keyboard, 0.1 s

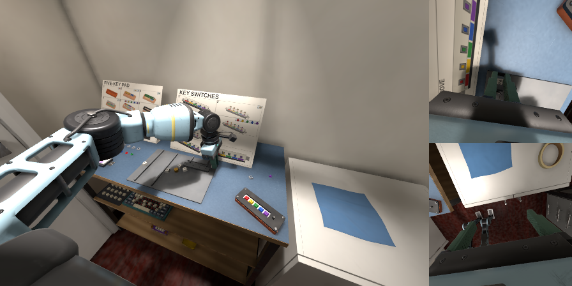R 454 270 81, 0 100 0, 95 0 -32, 110. L 4 446 445, 13 99 -5, -35 0 -94, 14. Base. Camera 471, 0 60 80, 100 0 0

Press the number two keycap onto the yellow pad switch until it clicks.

L> r2 x4
